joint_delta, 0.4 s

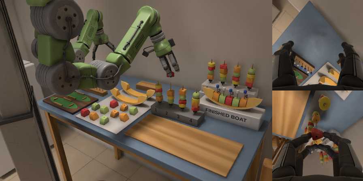R joints -24 -13 74 67 102 146 74, 523 -85 216, 34 -19 -92, 48 88 0, 25, tips 18 -20 146, 18 21 146, -18 7 142, -18 -7 142. L joints 45 -22 68 83 111 158 -132, 362 479 175, 15 14 -98, 94 -31 10, 126, tips 18 74 147, 18 -74 147, -18 -74 147, -18 74 147. Torso joints 721. Base. Camera 37 -910 583, 31 85 -43, 92 -38 -8

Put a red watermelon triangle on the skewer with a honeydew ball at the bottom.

R501505452524517474543485t500512496i500483494m500499499r500501499 B500500500
